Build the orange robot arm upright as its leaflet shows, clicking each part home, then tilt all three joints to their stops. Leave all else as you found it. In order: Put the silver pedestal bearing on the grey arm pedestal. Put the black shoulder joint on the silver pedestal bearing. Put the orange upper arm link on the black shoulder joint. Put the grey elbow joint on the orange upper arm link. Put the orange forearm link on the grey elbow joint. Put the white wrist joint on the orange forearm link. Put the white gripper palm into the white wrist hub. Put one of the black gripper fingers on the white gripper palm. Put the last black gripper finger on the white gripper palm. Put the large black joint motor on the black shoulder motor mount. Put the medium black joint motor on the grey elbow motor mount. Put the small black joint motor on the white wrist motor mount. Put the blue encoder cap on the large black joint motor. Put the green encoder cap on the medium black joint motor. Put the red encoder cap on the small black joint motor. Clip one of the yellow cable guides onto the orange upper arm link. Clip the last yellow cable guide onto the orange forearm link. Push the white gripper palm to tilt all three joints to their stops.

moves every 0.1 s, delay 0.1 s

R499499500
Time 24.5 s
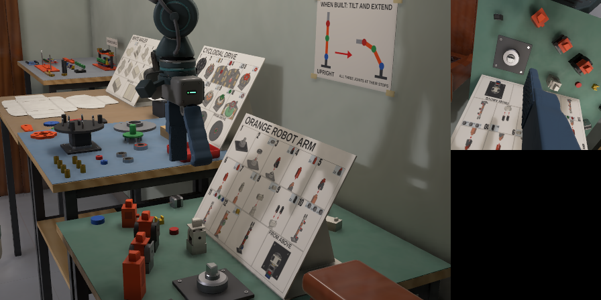C516 R480574501500600500455500590090e418437502

R499496500
R498489500e501492500
R498480501e501483501
R499474501e500478501
R499475501e500479500
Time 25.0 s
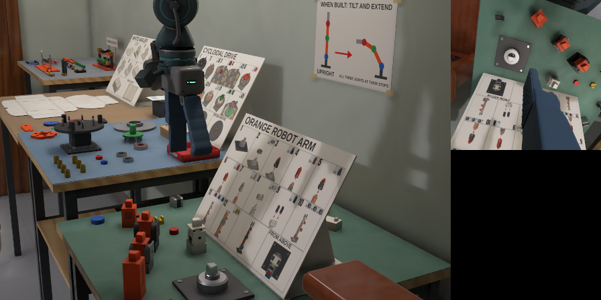C516 R480568501500600500455500590090e418433502

R499476500e501480500
R499480500e503481500
R498487500e506485500
hold
hold
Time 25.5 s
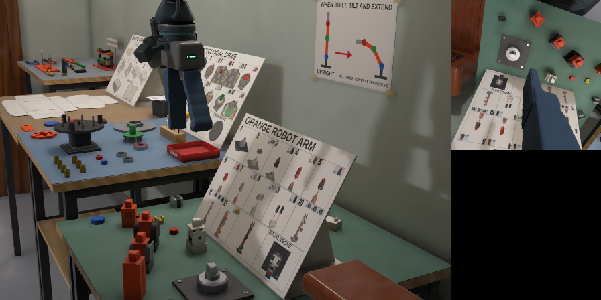C516 R480559501500600500455500590090e418422502

hold
hold
hold
B502499500
B510495500
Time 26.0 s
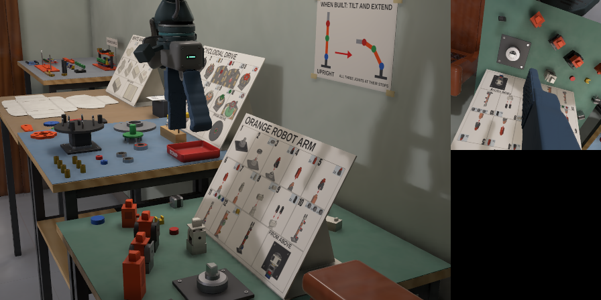C516 R480559501500600500455500590090e418422502

B523489500
B535483500
B545479500
B552475500
R499498500 B556473499
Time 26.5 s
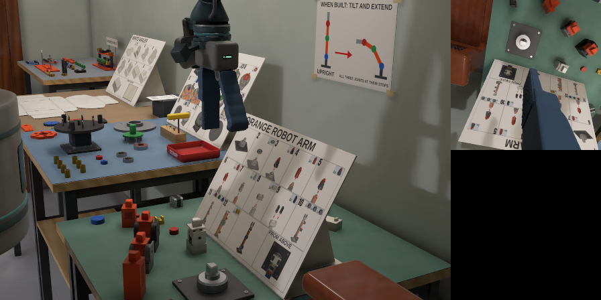C516 R498559502500600500455500590090e434422502

B557473499
B555474500
B549477500
B540481500
B530486500
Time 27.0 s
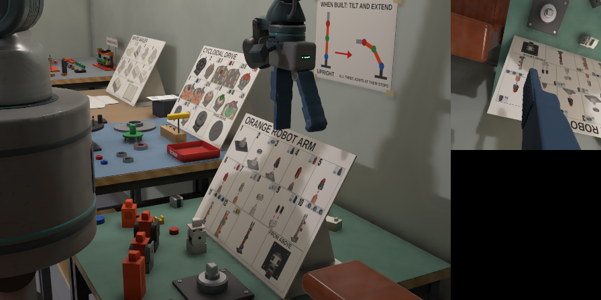C516 R529559502499600500456500590090e465422503

B517492500
hold
hold
hold
hold
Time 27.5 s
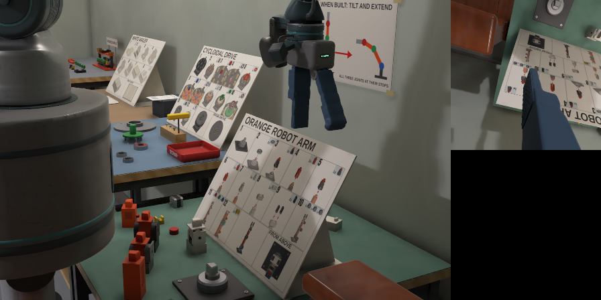C516 R535559502500600500456500590090e474421503

hold
hold
hold
R506500508500496500477
R516502516500492500500
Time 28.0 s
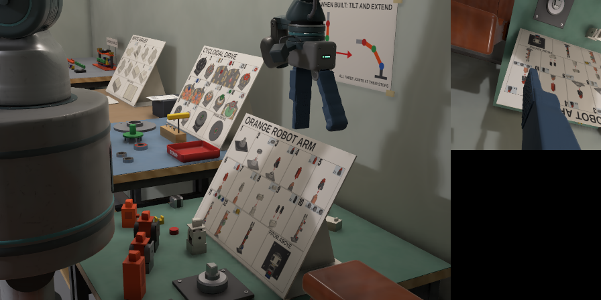C516 R536559503500600500455500589090e474422503

R525505526500488501500
R529507534500485501500
R530509540501483501500
R529510543501483501500
R525512544501482501500
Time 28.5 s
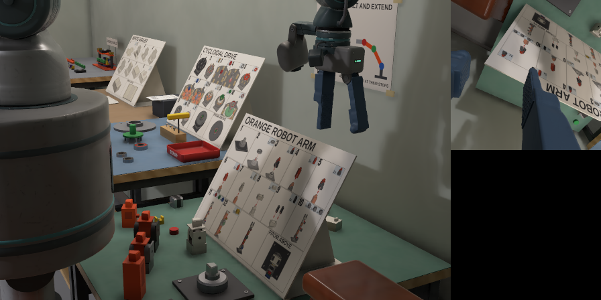C516 R551563519497600500434498575067e484430510

R522514545501482501500
R518516547501482502500
R515517548501482502500
R511519548501482502500
R507520548501483502500
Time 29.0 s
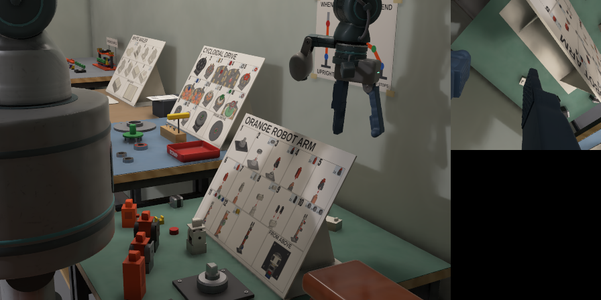C516 R563573546492600499412494546067e495449527

R503522548501483502500
R500523547501483503500
R497525546501483503500
R494526546501483503500
R490526545501483503500
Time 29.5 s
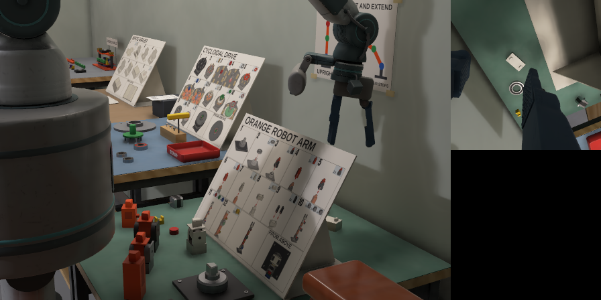C516 R564585568487599496403488519067e499464539

R488526544502483503500
R486527542502483503500
R484528540501484503500
R483526534501486503500
R485524527501489502500
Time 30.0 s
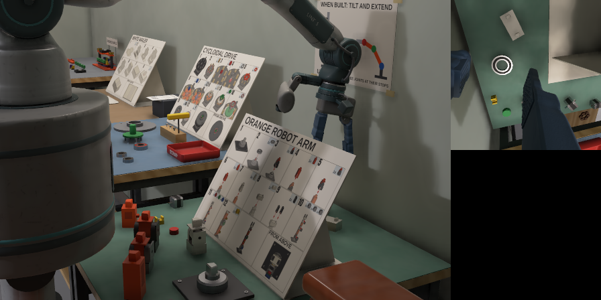C516 R557600591482598493402481489067e498485553

R491526515502493499500
R497531506503497496500
R500534500504500494500
R500533499504500493500
R501526499504500494500
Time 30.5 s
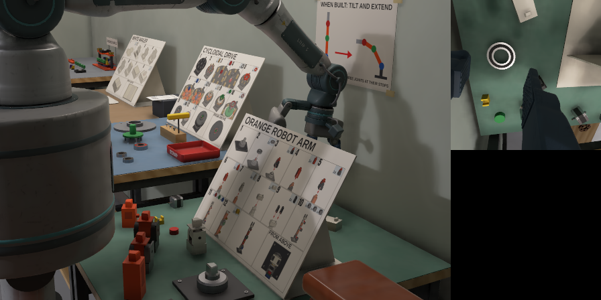C516 R555616598487599495403486479067e497497558

R500518499503500496500
R500509499
hold
R499498499500500499500
hold
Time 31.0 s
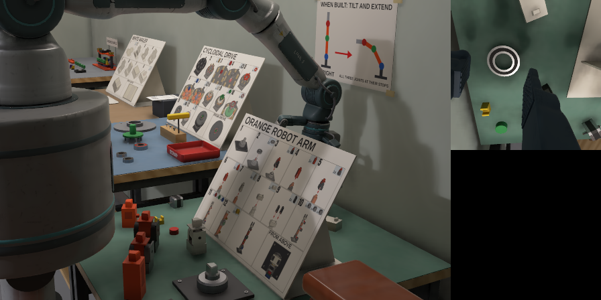C516 R555624598492600498403492479067e497500559

hold
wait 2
R499497499
R499497498
hold
hold
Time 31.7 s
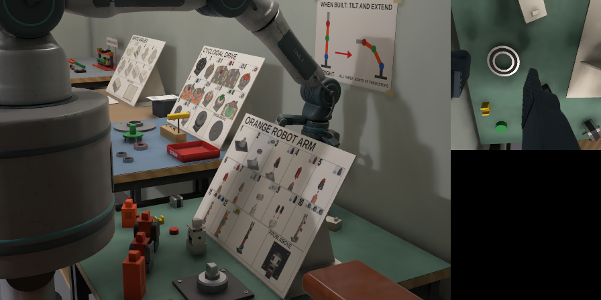C516 R555623597492600498403492479067e497499559

R499498499
hold
R500503499500499500500
R502512499501497499500
R502520499501494499500
R501523498501491500500
R500521498500489500500
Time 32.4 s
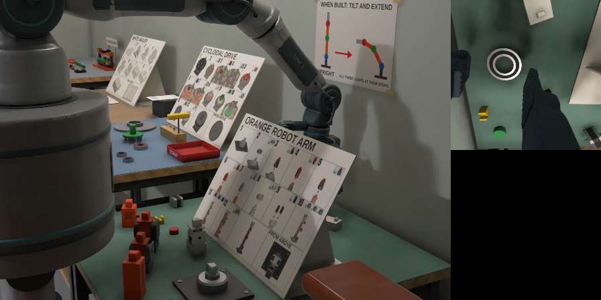C516 R556628597493600498404493474067e497504558

R501517498500489499500
R500512498500490499500
R500510498500492499500
R500506499501494500500
R499503499
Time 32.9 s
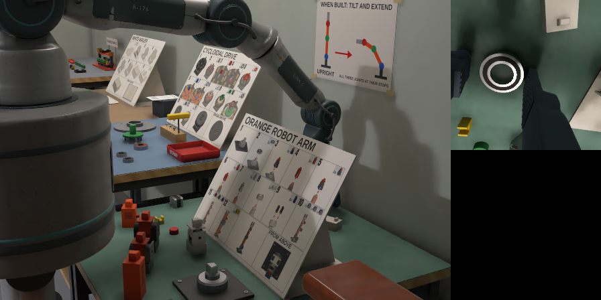C516 R556637597494600497410493457067e497515558

hold
R499498499500500499500
hold
hold
R499498499500500500460
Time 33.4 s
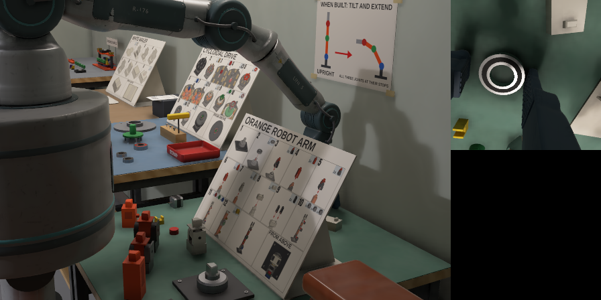C516 R557638597494600497411493454067e496516558

R499498499500500500460
R499498498500500500460
R499499498500500500460
R499499499500500500490
R499499499500500500490
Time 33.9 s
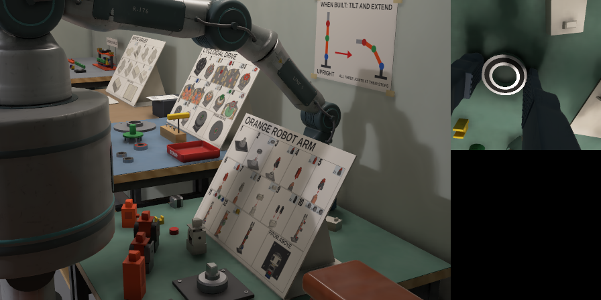C516 R557638597494600497411493454053e496516558

R499499499500500500490
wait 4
R498487499
R498475499
R499463500499500501500
R498460498498500504500
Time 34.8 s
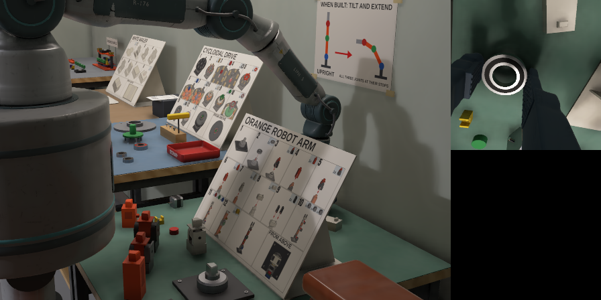C516 R556632597494600497411493454053e497510558

R499458498497500506500
R499458498496500508500
R499459498496500507500
R500459496498501505500
R505454489499503502500
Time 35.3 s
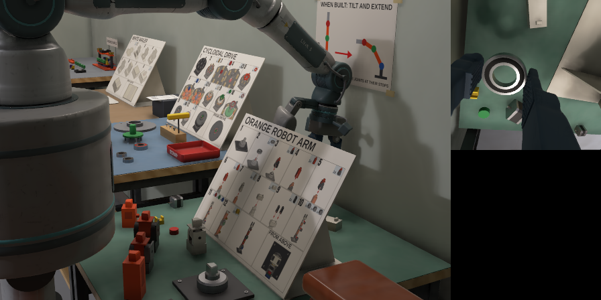C516 R556611596483598491413481455053e497500558

R509449480500505500500
R510445474501506499500
R508442470501506499500
R505442469500506499500
R502446469500506499500
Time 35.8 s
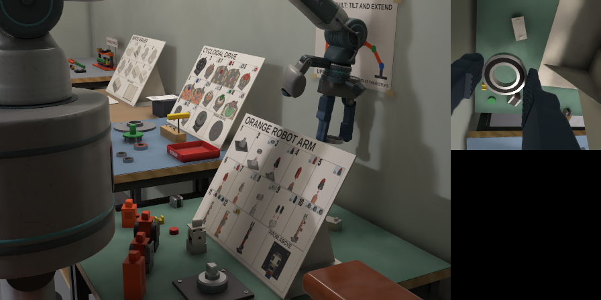C516 R561584584484598494408483464053e498476550

R500454472500505499500
R498462475500504499500
R497472482499503500500
R497480488499502500500
R498490494
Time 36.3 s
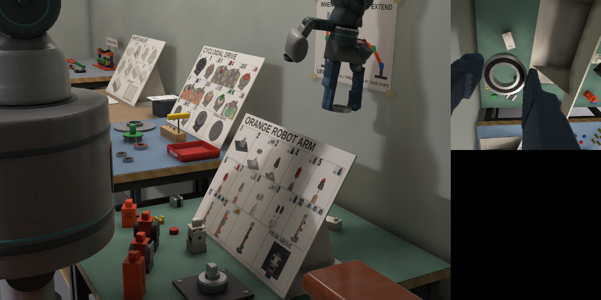C516 R560564572485599496406484471053e494455541

hold
hold
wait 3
R498498500
hold
hold
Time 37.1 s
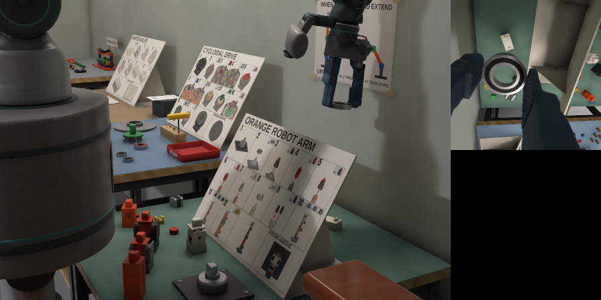C516 R560563571485599495405484471053e493454540

hold
B498500500
B490502500
B479505500
B468507500
B458509500
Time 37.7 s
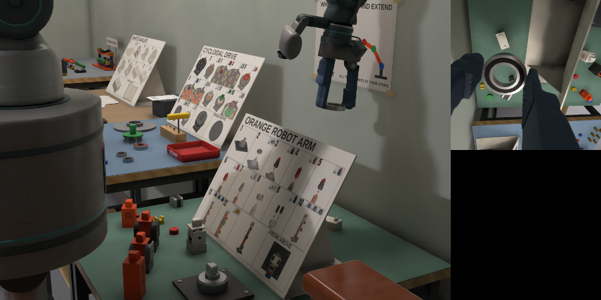C516 R555563570484599495406484472053e489453539

B449511500
B442513500
B438514500
B435515500
B433515500
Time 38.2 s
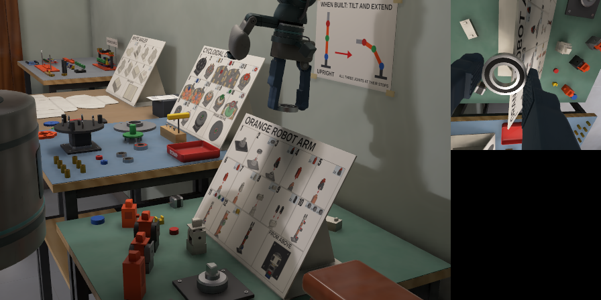C516 R525562562485599495405484471053e462453532

B434515500
B437514500
B443513499
B450511499
B458509500
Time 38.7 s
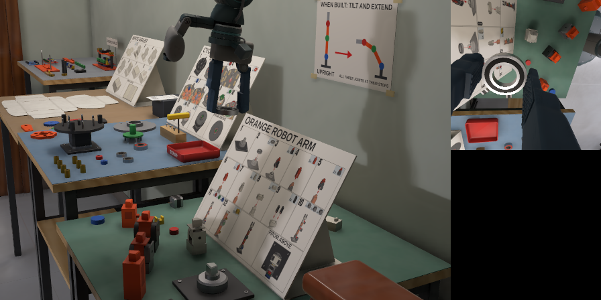C516 R493562554485599495405484472053e429454523

B467507500
B478505500
B490502500
hold
hold
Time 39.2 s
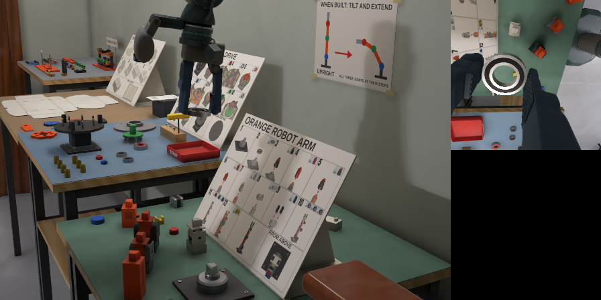C516 R480563551485599495405484472053e414454520

hold
hold
hold
hold
hold
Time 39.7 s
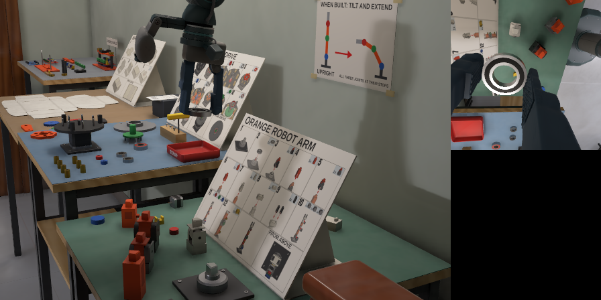C516 R481562550485599495405484472053e414453519

R500507493500501499500
R501517484500503499500
R503528475500505499500
R505535469500507498500
R504540466501507497500
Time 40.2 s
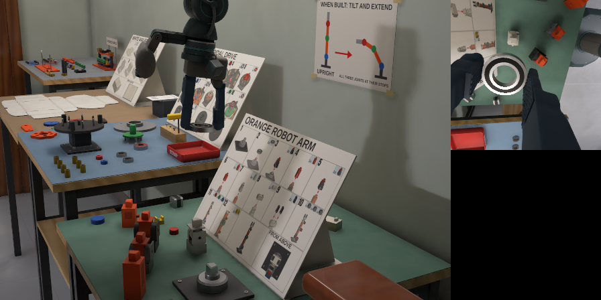C516 R482572543486599496404485477053e416455517

R504540465501507497500
R504540466500507497500
R505541466500507497500
R505541466500507498500
R504541465500507498500
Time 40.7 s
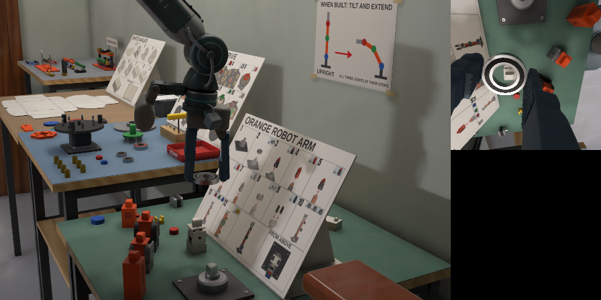C516 R485594525489599499401489489053e423464509

R504540466500507497500
R504539467500507497500
R504535470500506498500
R504530475500505498500
R502522482500504498500
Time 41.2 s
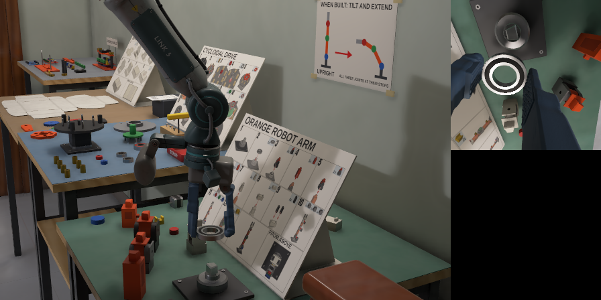C516 R487616508492600500400492501053e430478499

R500514487500503498500
R500506494
hold
hold
hold
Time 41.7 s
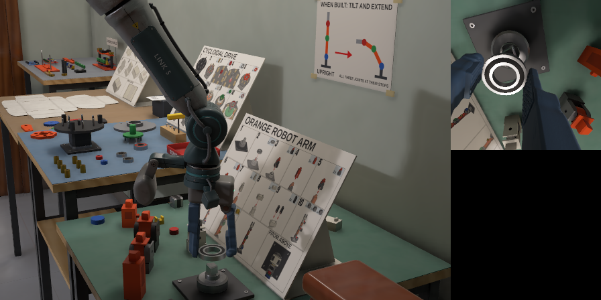C516 R488622503494600501400494505053e432484495

R499503492
R499508485500501500500
R499512486
R499512493
R498508498500500500500
hold
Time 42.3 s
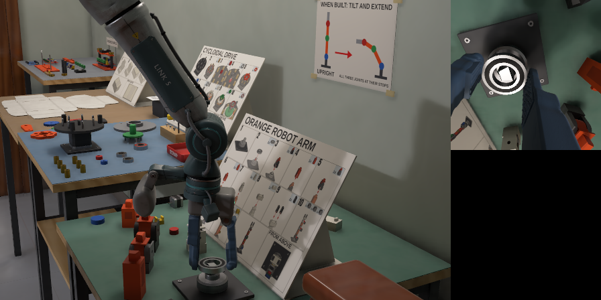C516 R488627498493600501400493506053e433488492

hold
hold
R499499500
R499501500501500500500
R498503500502499500500
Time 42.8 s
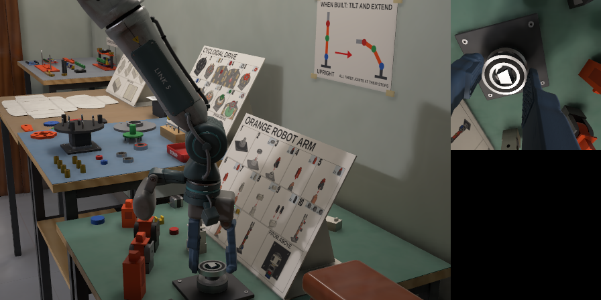C516 R488628498493600501400493506053e433489492

R498503500
R499503500
R499503500
R499503500
R499503500
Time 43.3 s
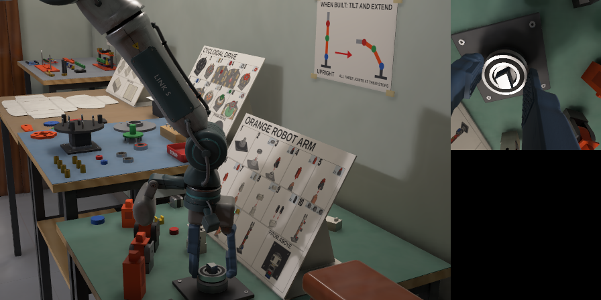C516 R488630498493600503400493505053e433491491

R499504501
R498505501
R499498500
hold
hold
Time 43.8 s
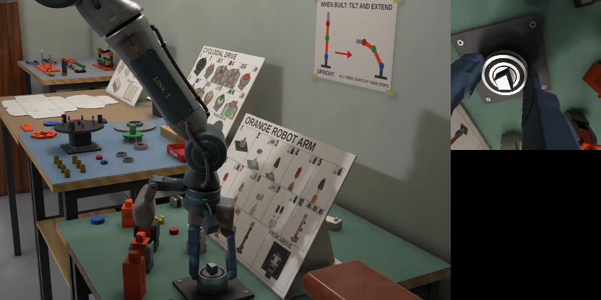C516 R488631498493600503400493505053e433492492

hold
hold
hold
R498499500500500500513
hold
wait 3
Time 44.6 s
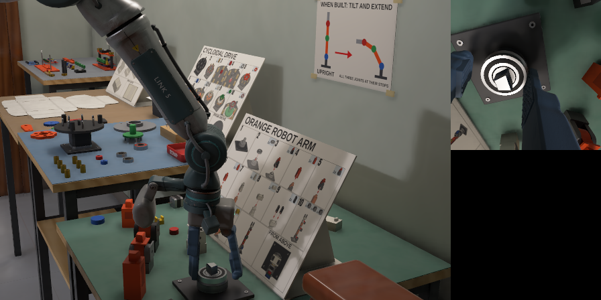C516 R488631498493600503400493505067e433492491

R499498501
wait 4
R497490500
R494481502500502499500
R491474509499508499500
R488474518499515500500
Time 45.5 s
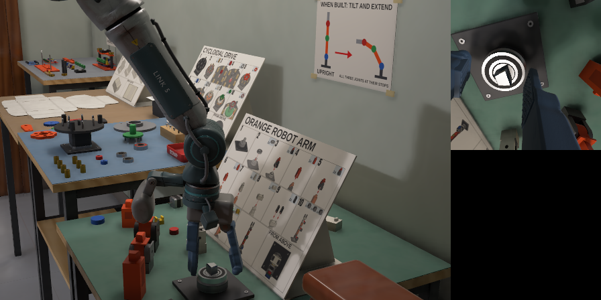C516 R487627498494600503400494506067e433487492

R483476529498524500500
R479479536498530500500
R477482539498533500500
R478484538498533500500
R477486538499533500500
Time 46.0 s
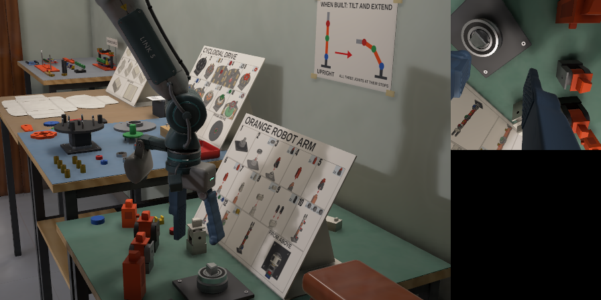C516 R479616513496600502413496549067e428473502

R477488539499533500500
R477491539499534500500
R478494539499534499500
R478496538499533499500
R478498537499531499500
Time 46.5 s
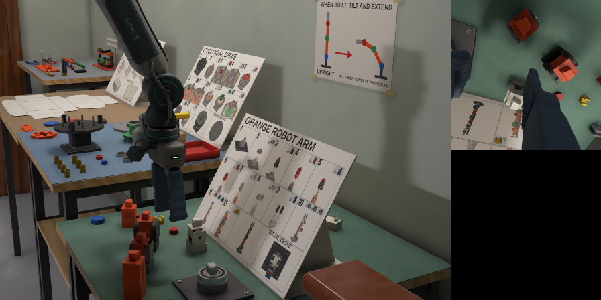C516 R467611534498600501457499590067e421466516

R481499533500528499500
R484500527500524499500
R488500519501517500500
R492500513501511500500
R495499506500506500500
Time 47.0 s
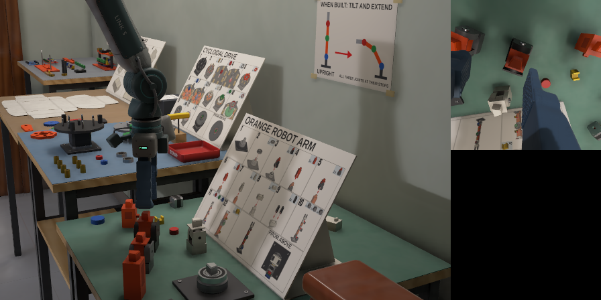C516 R459611550500600500503500600067e415465528

hold
hold
hold
hold
R500508499501500500490
R500516498
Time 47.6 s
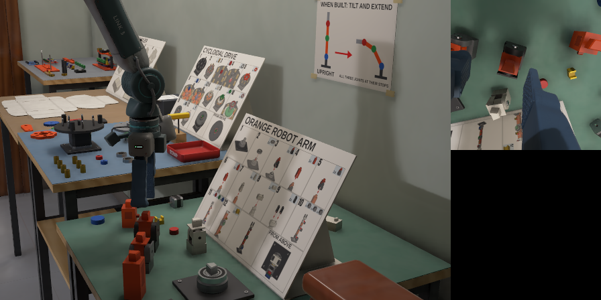C516 R458612552500600500508500600067e415465529

R500520498
R500519499
R499518500
R499518499
R499518499
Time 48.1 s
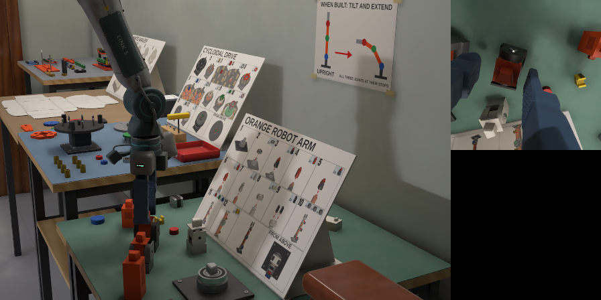C516 R458622552500600500509500600057e418473530

R500518500
R499518500
R499517500
R499516499
R499515499
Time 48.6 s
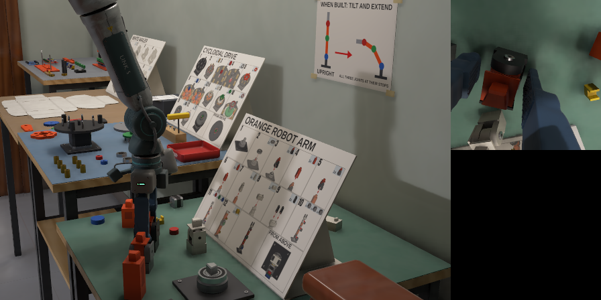C516 R458633552500600500509500600057e420482531

R499512498
R499509496
R500504497
hold
hold
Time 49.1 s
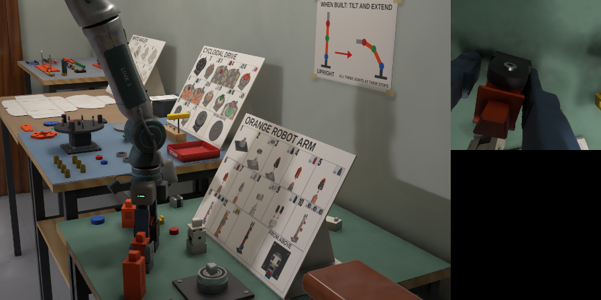C516 R458638551500600501508499600057e421488531

R499499500500500499460
R499499500500500499460
R499499500500500500460
R499498499500500500460
R499498499500500500490
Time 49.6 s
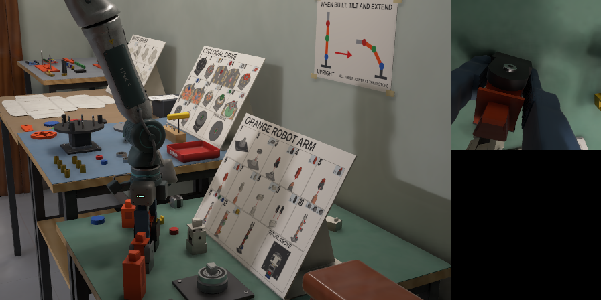C516 R458638551500600501509499600043e421488531

R500498499500500500490
R500499500500500500490
hold
hold
hold
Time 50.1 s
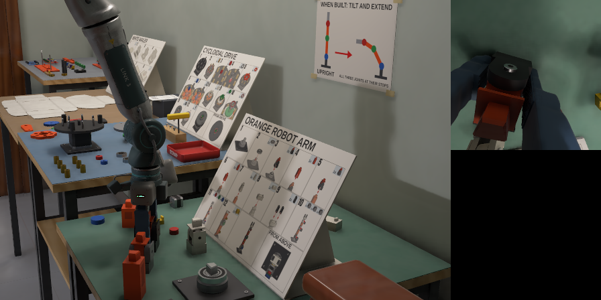C516 R458638551500600500509500600043e421488531

R499498499
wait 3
R501488498500502500500
R505476495500507500500
R513467489501517499500
R519465483501527499500
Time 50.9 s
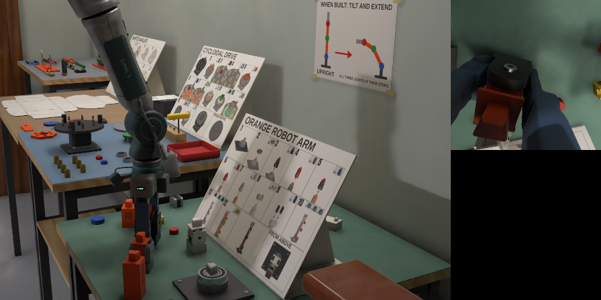C516 R459632550501600501516499599043e420484530

R523464479501532499500
R525466478501534499500
R525469477502534499500
R524471476502534499500
R522475475501534499500
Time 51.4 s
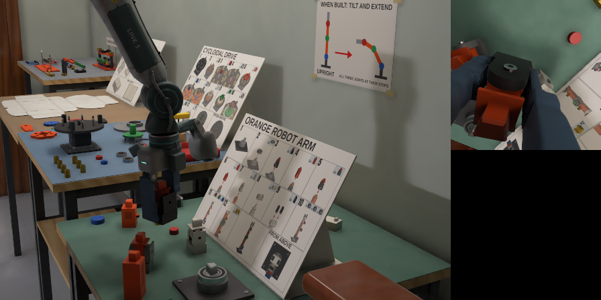C516 R472615538504600503569495572043e422471519

R521478474501534499500
R520482473501534499500
R519486472501535500500
R517492471501535500500
R515496470501534501500
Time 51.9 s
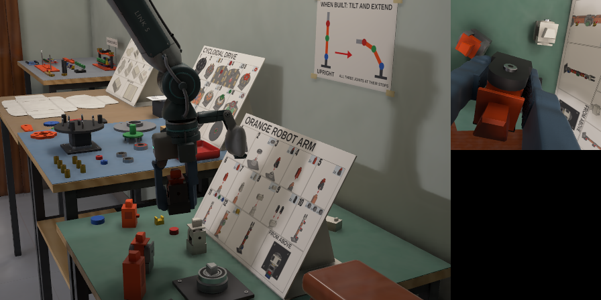C516 R483606524506600502599494515043e423465509

R513500469501534501500
R511503469501534502500
R509508469501534502500
R508511468500534502500
R507514468500534502500
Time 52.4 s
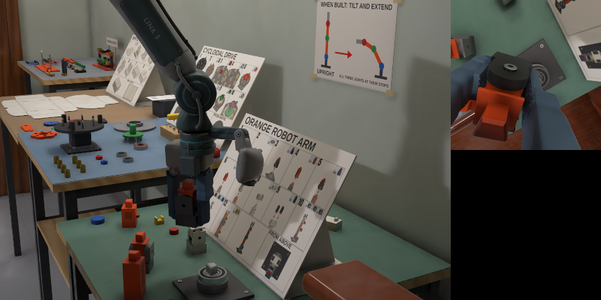C516 R490608507504600502588497453043e427469498

R506515469500533502500
R504514472500529502500
R503512477499524502500
R501509483499518501500
R500506489499513500500
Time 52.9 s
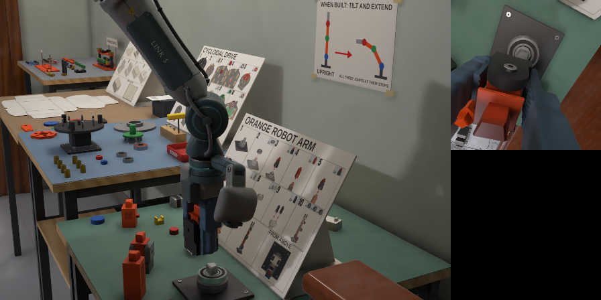C516 R493616492500600500552500415043e431478489

R500502494
R499500499500502500500
hold
hold
hold
hold
